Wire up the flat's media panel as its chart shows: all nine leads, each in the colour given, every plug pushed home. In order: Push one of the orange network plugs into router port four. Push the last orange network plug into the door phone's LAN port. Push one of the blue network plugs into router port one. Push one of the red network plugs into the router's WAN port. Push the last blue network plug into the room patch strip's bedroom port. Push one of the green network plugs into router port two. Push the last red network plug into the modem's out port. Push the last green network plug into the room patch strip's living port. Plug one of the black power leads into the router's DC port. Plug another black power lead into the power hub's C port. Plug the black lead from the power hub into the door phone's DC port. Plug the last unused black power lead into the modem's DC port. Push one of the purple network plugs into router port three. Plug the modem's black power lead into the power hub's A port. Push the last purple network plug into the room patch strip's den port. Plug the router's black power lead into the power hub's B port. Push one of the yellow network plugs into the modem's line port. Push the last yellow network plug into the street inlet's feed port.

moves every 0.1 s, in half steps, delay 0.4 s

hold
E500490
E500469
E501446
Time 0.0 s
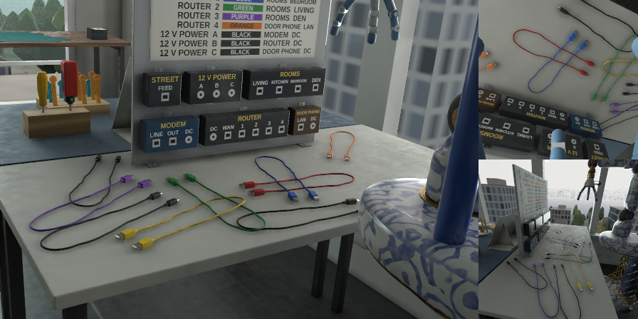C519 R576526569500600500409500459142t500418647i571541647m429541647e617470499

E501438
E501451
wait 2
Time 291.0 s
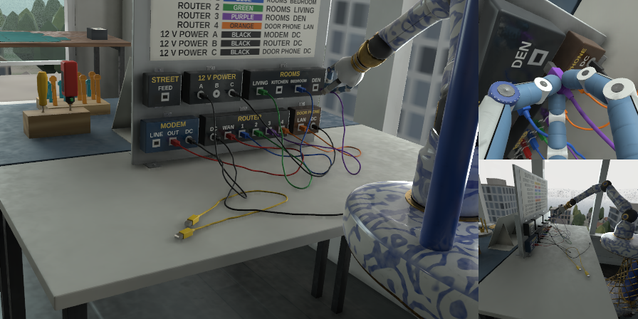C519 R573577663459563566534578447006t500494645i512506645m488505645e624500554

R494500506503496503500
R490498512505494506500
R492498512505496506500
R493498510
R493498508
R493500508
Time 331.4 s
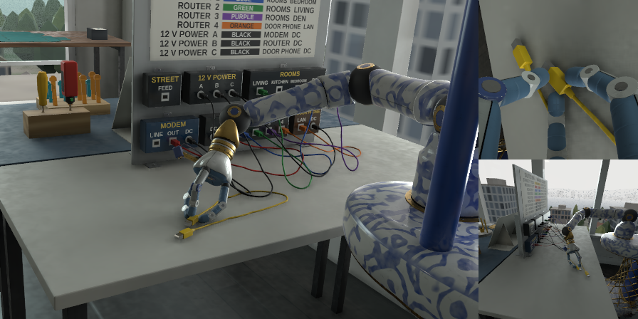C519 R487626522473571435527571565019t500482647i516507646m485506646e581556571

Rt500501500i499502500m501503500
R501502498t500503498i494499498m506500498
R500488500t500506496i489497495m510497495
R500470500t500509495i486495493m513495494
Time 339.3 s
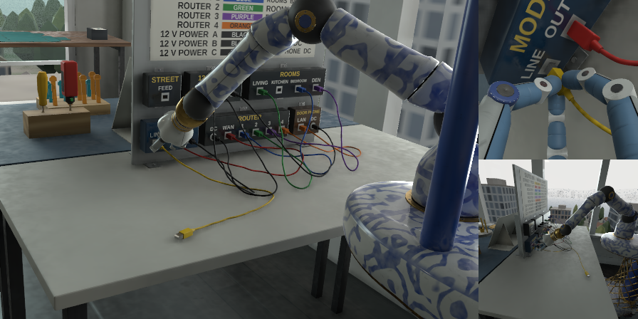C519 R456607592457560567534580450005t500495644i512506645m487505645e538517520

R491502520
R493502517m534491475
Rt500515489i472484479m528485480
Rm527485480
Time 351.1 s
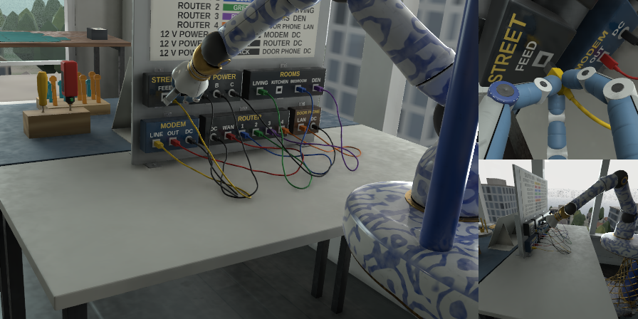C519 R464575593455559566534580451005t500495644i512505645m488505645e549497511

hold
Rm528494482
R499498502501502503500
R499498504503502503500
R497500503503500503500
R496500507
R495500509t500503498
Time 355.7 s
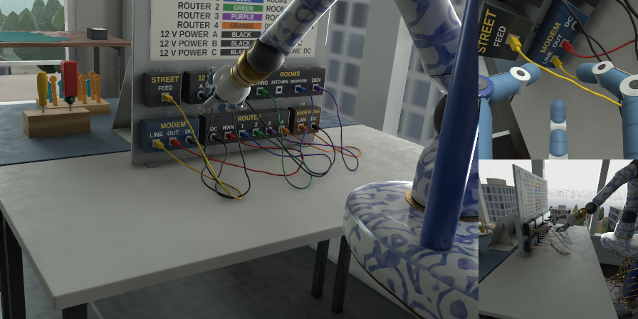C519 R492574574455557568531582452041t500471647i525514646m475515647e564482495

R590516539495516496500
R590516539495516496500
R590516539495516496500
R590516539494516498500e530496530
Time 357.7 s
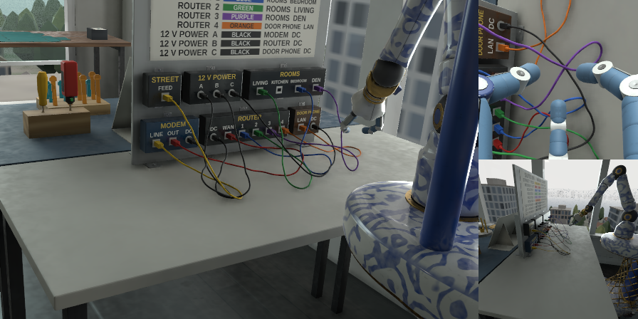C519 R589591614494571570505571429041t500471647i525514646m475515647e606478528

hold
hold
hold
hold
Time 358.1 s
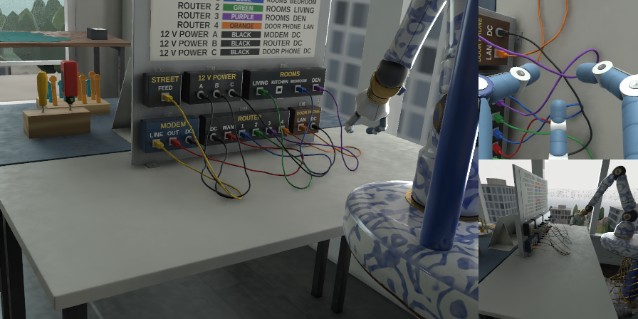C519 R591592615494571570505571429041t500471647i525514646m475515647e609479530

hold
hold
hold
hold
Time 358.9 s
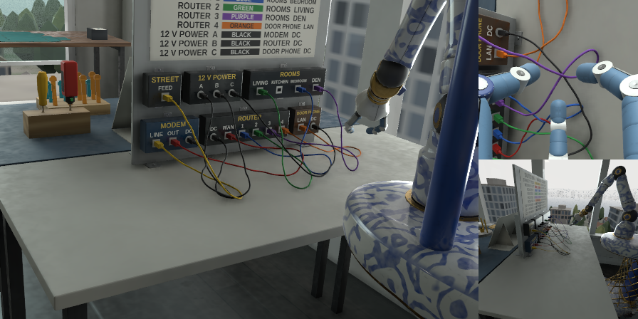C519 R591591615494571570505571430041t500471647i525514646m475515647e609479530

done
